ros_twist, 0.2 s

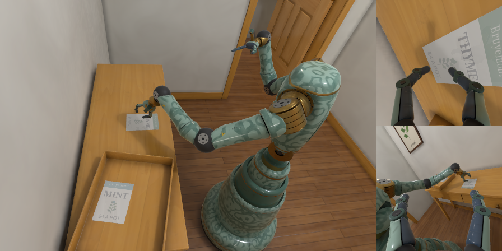R 344 -106 286, 11 99 -7, 92 -13 -36, 83, tips 0 -50 96, 0 49 97. L 565 293 46, 51 16 -84, -81 -25 -54, 25, tips 0 18 96, 0 -18 97. Camera 34 823 779, 33 -61 -72, -80 -58 12

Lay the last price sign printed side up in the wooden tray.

right_twist: {linear: {x: 0.000, y: 0.000, z: 0.000}, angular: {x: 0.00, y: 0.00, z: 0.00}}
right_gripper: {position: 0.083}
right_thumb: {thumb_x: 0.000, thumb_y: 0.000, thumb_z: 0.000}
right_index: {index_x: 0.000, index_y: 0.000, index_z: 0.000}
left_twist: {linear: {x: 0.016, y: 0.006, z: -0.075}, angular: {x: 0.00, y: 0.00, z: 0.00}}
left_gripper: {position: 0.025}
left_thumb: {thumb_x: 0.000, thumb_y: 0.000, thumb_z: 0.000}
left_index: {index_x: 0.000, index_y: 0.000, index_z: 0.000}
